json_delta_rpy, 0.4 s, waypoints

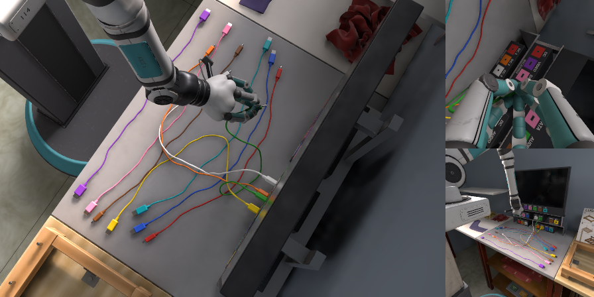R 634 92 208, 67 42 -61, 73 -27 62, 4, tips 0 -17 145, 6 -7 144, 6 4 144, -4 4 143, -15 0 147. Base. Camera 748 -245 1274, -11 19 -98, 85 53 1

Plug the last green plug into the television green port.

{"arm": {"position": {"x": 7.0, "y": -54.1, "z": 28.1}, "rotation": {"roll": 2.8, "pitch": -3.9, "yaw": -25.0}, "grip": 0.00, "thumb": {"thumb_x": -1.0, "thumb_y": 12.8, "thumb_z": -7.8}, "index": {"index_x": -13.9, "index_y": 9.0, "index_z": -10.9}, "middle": {"middle_x": -12.0, "middle_y": -12.0, "middle_z": -11.0}, "ring": {"ring_x": 9.8, "ring_y": -11.3, "ring_z": -10.1}, "little": {"little_x": 24.0, "little_y": -3.0, "little_z": -14.0}}, "base": {"forward": 0.2, "left": 0.0, "turn_left": 0.0}}
